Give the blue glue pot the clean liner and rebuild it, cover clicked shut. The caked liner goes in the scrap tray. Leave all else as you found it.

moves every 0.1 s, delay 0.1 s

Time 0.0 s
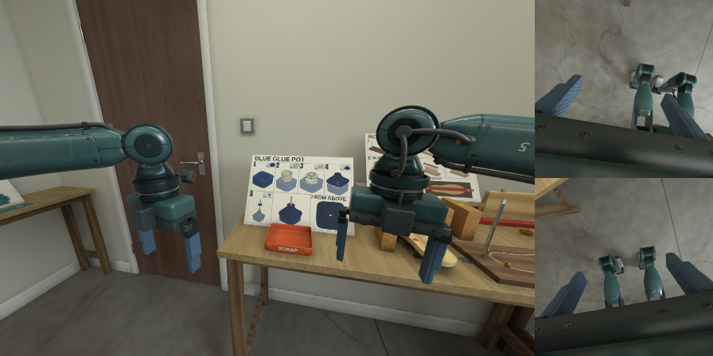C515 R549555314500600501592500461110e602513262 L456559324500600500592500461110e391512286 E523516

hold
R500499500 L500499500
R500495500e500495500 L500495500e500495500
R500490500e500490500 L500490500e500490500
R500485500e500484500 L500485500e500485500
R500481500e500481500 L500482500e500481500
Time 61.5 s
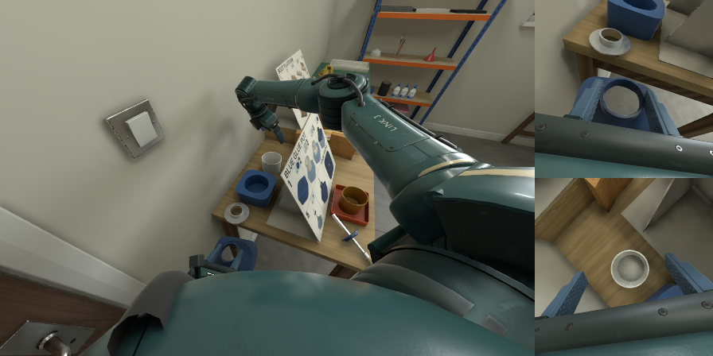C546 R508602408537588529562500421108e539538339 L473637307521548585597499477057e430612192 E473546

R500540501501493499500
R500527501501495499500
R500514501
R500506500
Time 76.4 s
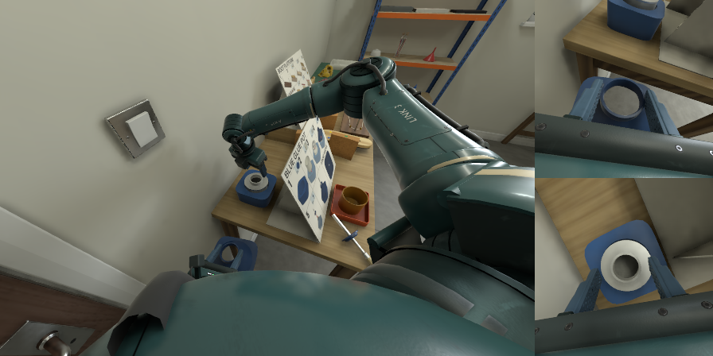C546 R493607371519595527584499446066e551529339 L473637307521548585597499477057e430612192 E473546

R502444499494490500500e514472495
R502443499494489500500
R503444499494489500500
R506444498494489500500
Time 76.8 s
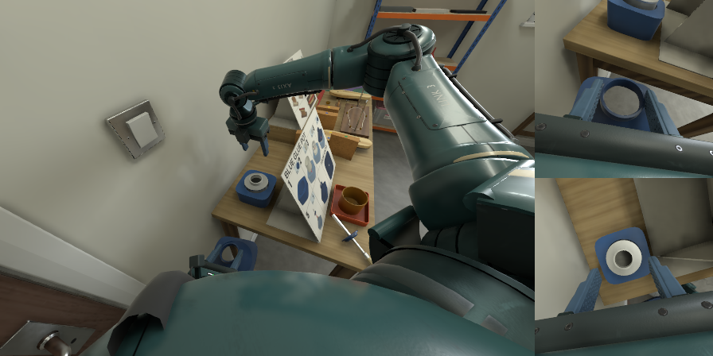C546 R494584370514597521591495459066e557518337 L473637307521548585597499477057e430612192 E473546

R514449493493488500500 L501495500
R526457486493487500500 L502486501500499500500e498501505
R538471480493487500500 L503472505500497500500e497503512
R546486476493488500500 L504460510500495501500e499505523
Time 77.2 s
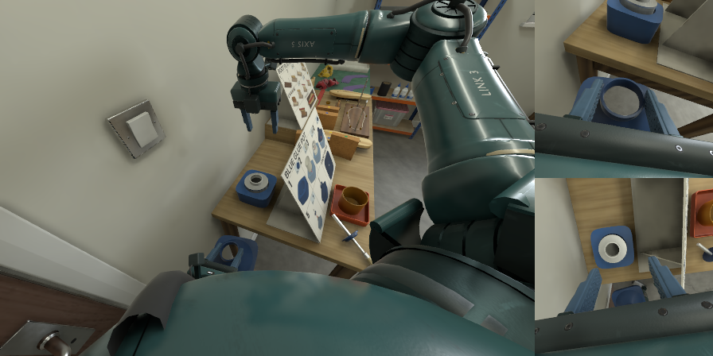C546 R503566365511598515597493477066e569513333 L474631308520548586598499478057e429612194 E473546

R550496473493489500500 L507455520500495500500e508508535
R551500472494489499500 L508459534500494500500e519509546
R551500472494489499500 L509464544500494500500
R551501472494490500500 L509467548500494500500
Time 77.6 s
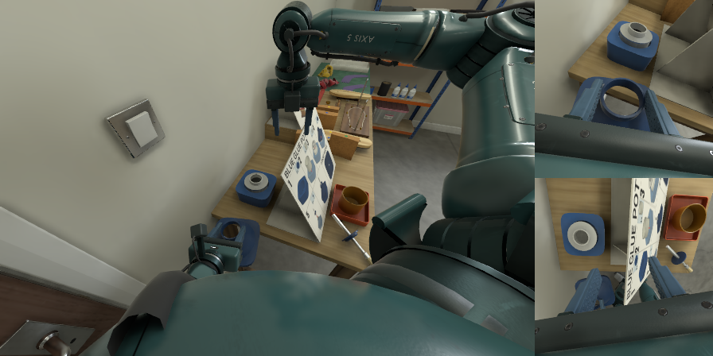C546 R521565355509599509599492493066e585515328 L476616318513548587599499485057e433615206 E473546

R551505472493490500500 L510471549500496500500
R550510473493489500500 L511475551500497501500
R545520475493488499500 L513481552500502501500
R538533477493487499500 L517488554500510500500e497480554
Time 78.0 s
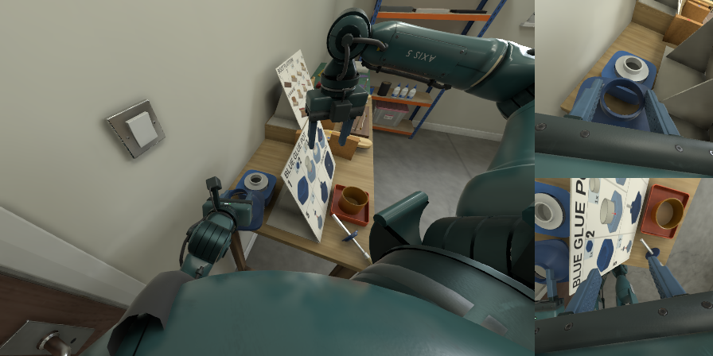C546 R544569342508600500599492511066e608528314 L482604341509549587599499490057e445612235 E473546

R529545480493488499500 L518493555500516500500e483474554
R521551485493489500500 L517497555500518501500e483470551
R517553487494489500500 L516502550500516501500e489470544
R516553488494489500500 L514507542500514500500
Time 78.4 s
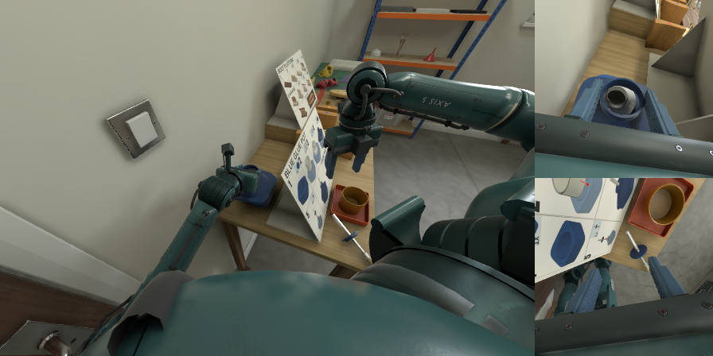C546 R554589336509599492596494529066e616537305 L489602364528549582595499468057e440600256 E473546

R515553487494489500500 L509515529500509500500
R515554488494490500500 L503523514501504500500
R515553488495490501500 L500527503
R515550488495490501500 L499522499
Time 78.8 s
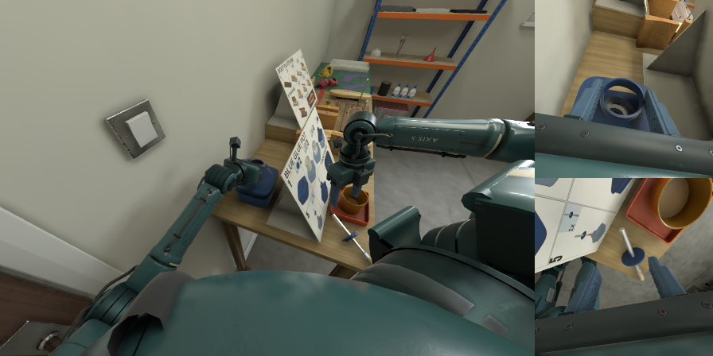C546 R560609331510598486591497542066e618540302 L491609372535549580592499460057e440596262 E473546

R512541490496492500500 L499515499
R509529494497494500500 L499511500
R505516497498496500500 L499508500
R502507498
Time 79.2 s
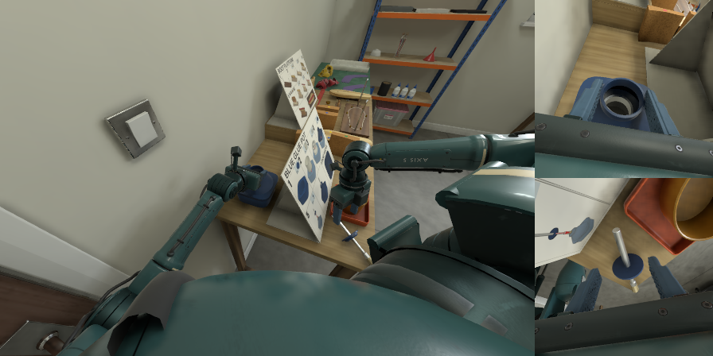C546 R564624328511598482586500552066e618541302 L491615372535548580592500460057e441598260 E473546

hold
L500501500
hold
R500503501500500500470 L500503500
R500509501 L500506500
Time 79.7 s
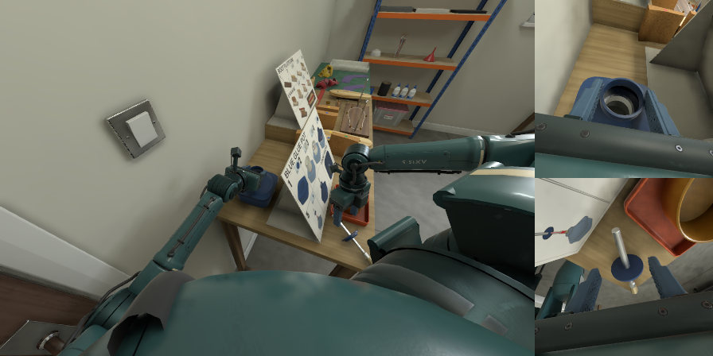C546 R564625327512598481585500552066e617541303 L491615372535548580592499460057e441598260 E473546

R500517500 L500509500
R500523500 L500512500
R500525501 L500514500
R500526501
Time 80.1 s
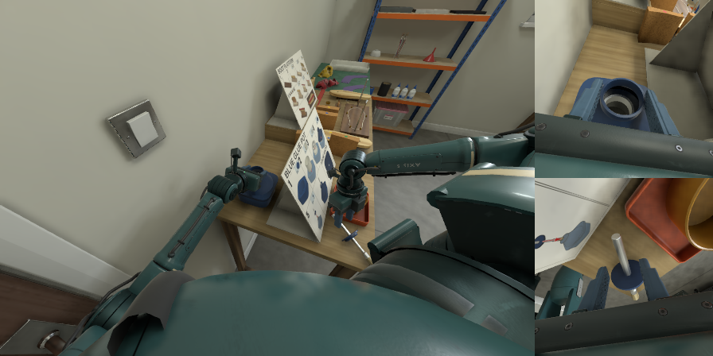C546 R564631328512597481585500552038e615541306 L491615372535547581592500460057e441598260 E473546

R500524500500501501500
R500519501
R500512502 L501511500
R500506501 L501507500
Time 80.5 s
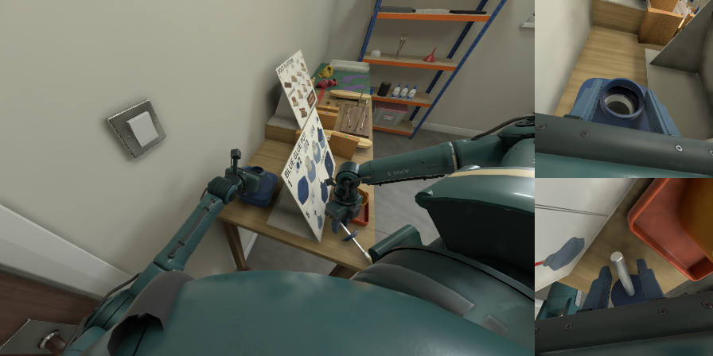C546 R564641328511598481586500552036e612543311 L491616372535546582592500460057e441598260 E473546

L501504500
L500500499
L501498499
L501498500499501500500
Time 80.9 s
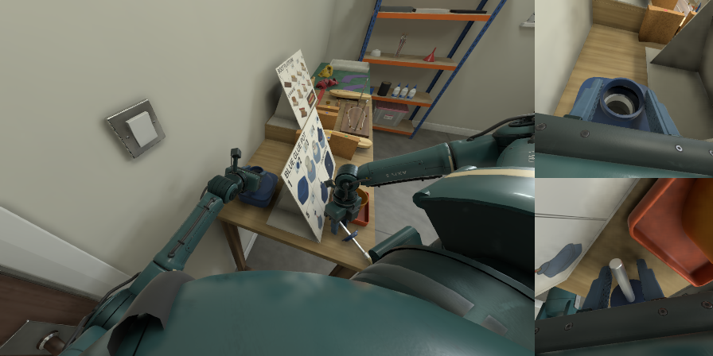C546 R564642328511598481586500552036e612543311 L491615372535548581592500461057e441598260 E473546

R500499500
L500498500
hold
R500500500500500500464 L500498500500500500521
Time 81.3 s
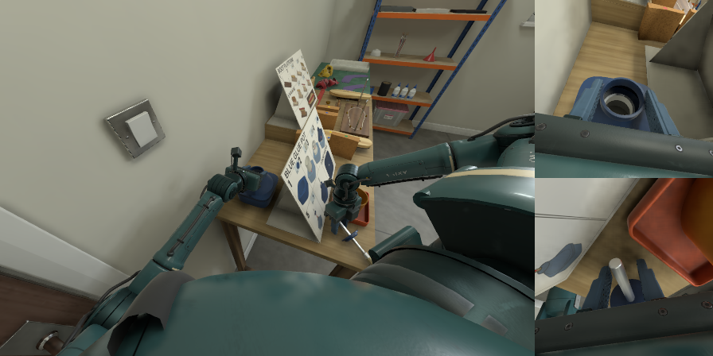C546 R564642328511598481586500552036e612543311 L491615372535549580592499460057e441598260 E473546

hold
hold
hold
hold
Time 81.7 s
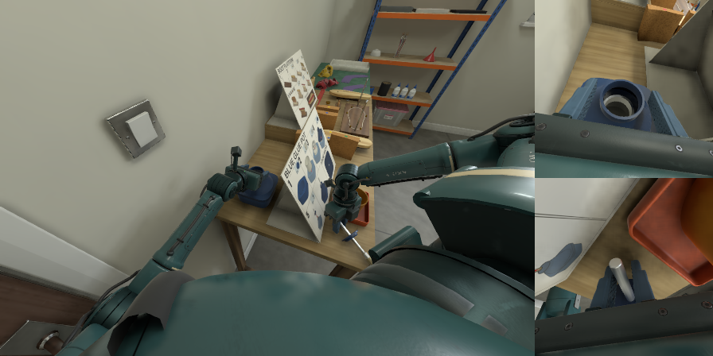C546 R564642328511598481586500552017e612543311 L491615372535549580592499460076e441597261 E473546

hold
hold
hold
R500495500 L500499500500498500500
R500486500 L499496500500495500500
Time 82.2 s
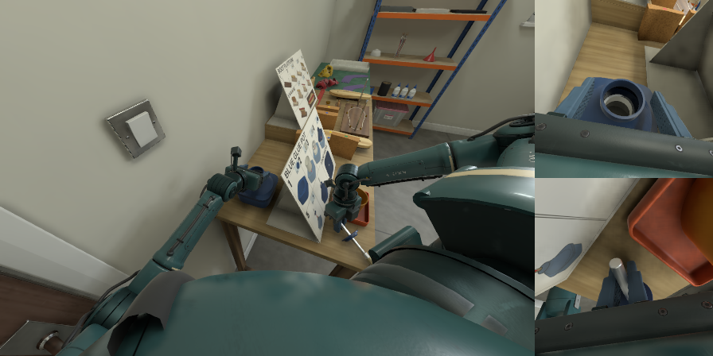C546 R564642328511598481586500552011e612543311 L491615372535549580592499460078e441597260 E473546

R499472501501500500500 L500491500500491499500
R498458504503501500500 L499488499501486499500
R496449507505503500500 L496486493501483500500
R493445512509506500500 L493486481500481500500e518512484
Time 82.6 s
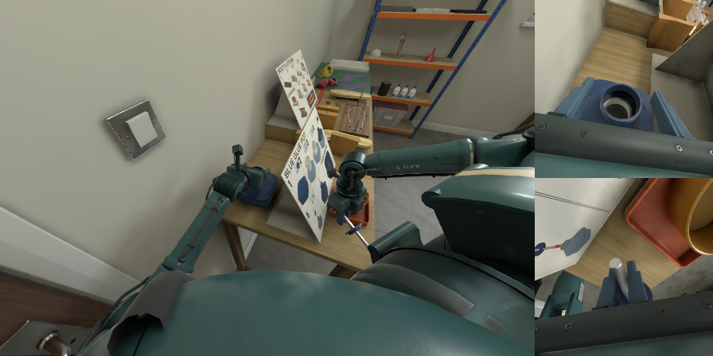C546 R564629329511598484586499551011e616541305 L491612371523548585597499474078e446599259 E473546

R490444515511508499500 L492490467500483499500e499513481
R489445516512508499500 L492498455500488499500e486517474
R489444517513508500500 L492507448500493500500e484520464
R490444517513508500500 L493513446e491523454
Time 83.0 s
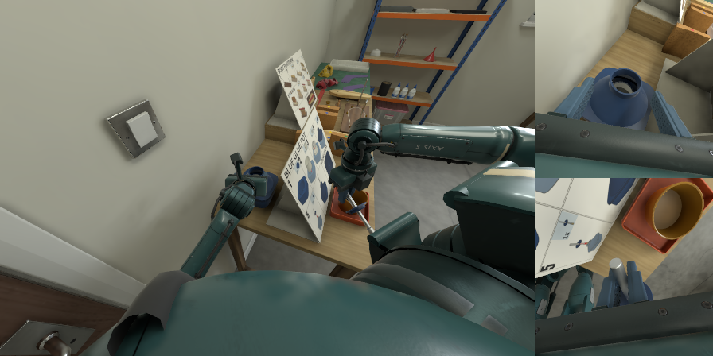C546 R560605335510599499591491541011e619540299 L488609356506548587600499494078e448605250 E473546

R491444517513508500500 L492518447500501500500e490521449
R490444517513509500500 L490523449500504500500e481516448
R489443517513509500500 L488526450500506500500
R489442517513508500500 L486528451500507500500
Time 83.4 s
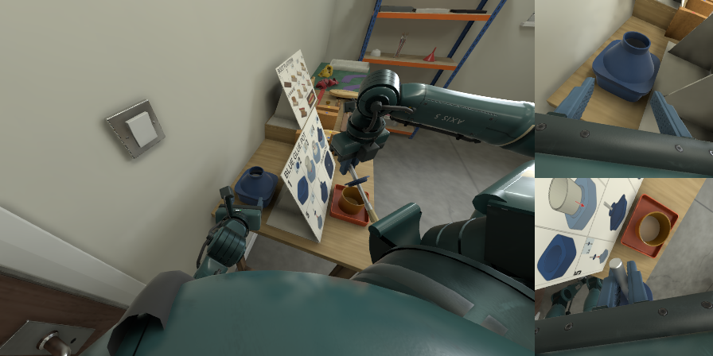C546 R556582341510598517595485527011e618539301 L484616335507548587600499492078e442614231 E473546

R490443517513508499500 L486529454500507500500
R489443517513508499500 L486528457500507500500
R485446518513509500500 L489523464499506500500
R479448520514509500500 L492516474499504500500
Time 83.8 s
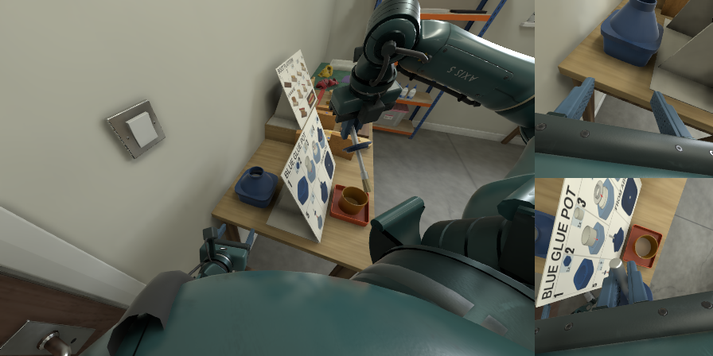C546 R551558348514593533597481513011e613532309 L478627316515548586599499483078e430614210 E473546

R470455522515509500500 L495510485
R460464523515509500500e462463525 L497505494500501500500
R453474522515509500500e459456519
R449482522515508500500e455452513
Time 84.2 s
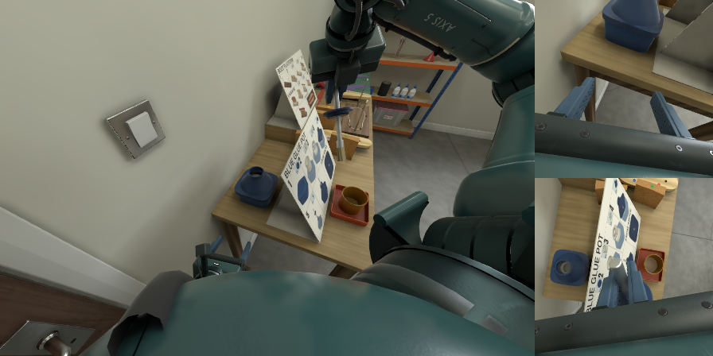C546 R538540357519585549598480495011e600520319 L476631311518548586598499480078e425612202 E473546

R446489522514508500500e450454509
R446491522513508501500e445456505
R446495522514508501500e442468506
R448500521515508500500e440482508
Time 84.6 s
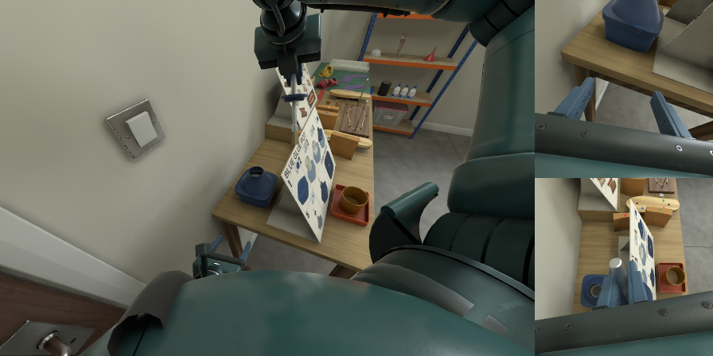C546 R516535366526574562596483479011e579501324 L476631311518548586598499480078e425612202 E473546

R453514519515508500500
R463530517516509500500
R476545513515509501500
R488554508514508501500
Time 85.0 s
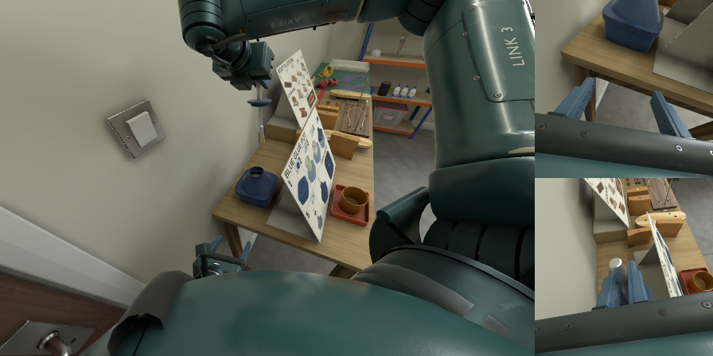C546 R499542373536558573592489463011e555497328 L476631311518548586598499480078e425612202 E473546

R495556505513507500500
R497554504512507500500
R497546503510506500500
R498533502507505500500 L500500500
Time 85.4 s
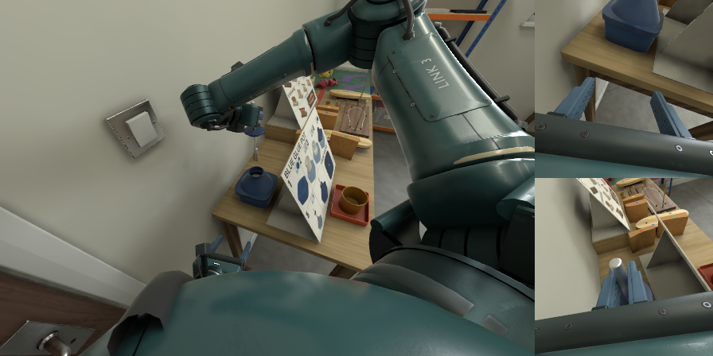C546 R496566376545543578587498451011e539511333 L476631311518548586598499480078e425612202 E473546

R499519501504503500500
R500508500
hold
hold
